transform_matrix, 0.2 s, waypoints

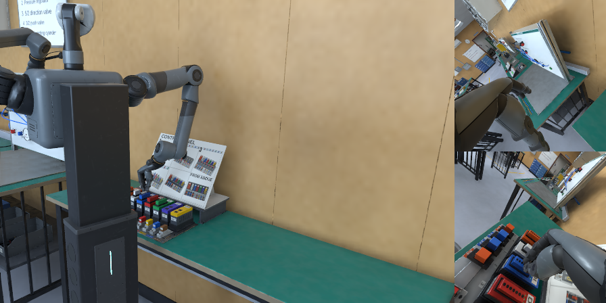R 142 -326 135, -2 1 -100, 98 19 -2, 0, tips 17 40 123, 24 52 125, 6 51 124, -13 40 66. L 606 -51 551, 0 0 -100, -100 0 0, 96, tips 17 13 122, 29 -106 123, 6 -107 125, -18 -107 121. Base. Camera -1183 474 694, 69 -68 -24, -69 -72 4
right matrix: -0.193 0.981 -0.018 0.142 0.981 0.193 0.008 -0.326 0.011 -0.016 -1.000 0.135; gripper: 0.000; thumb: 0.017 0.040 0.123; index: 0.024 0.052 0.125; middle: 0.006 0.051 0.124; ring: -0.013 0.040 0.066
left matrix: 0.000 -1.000 0.000 0.606 -1.000 0.000 0.000 -0.051 0.000 0.000 -1.000 0.551; gripper: 0.096; thumb: 0.017 0.013 0.122; index: 0.029 -0.106 0.123; middle: 0.006 -0.107 0.125; ring: -0.018 -0.107 0.121
base: 0.000 0.000 0.000

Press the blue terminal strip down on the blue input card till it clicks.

right matrix: -0.195 0.981 -0.013 0.143 0.981 0.195 0.004 -0.326 0.007 -0.012 -1.000 0.130; thumb: 0.018 0.047 0.121; index: 0.024 0.047 0.124; middle: 0.006 0.047 0.123; ring: -0.013 0.040 0.061
base: 0.000 0.000 0.001
